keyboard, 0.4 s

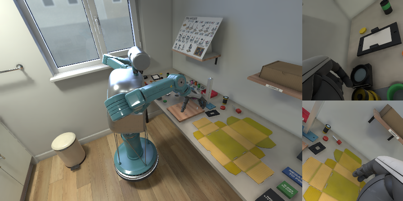R 186 499 621, 0 100 0, 97 0 25, 96, tips 15 -12 123, 21 106 124, 4 106 125. L -199 720 1595, 0 100 0, -59 -1 -80, 19, tips 17 -23 107, 17 -69 108, 6 -45 63. Base. Camera 1541, -5 57 82, 100 9 0

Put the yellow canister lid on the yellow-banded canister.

L> d41 r13 w22 q6 z6 thumb -1 6 0 index -1 -5 0 middle 0 0 7
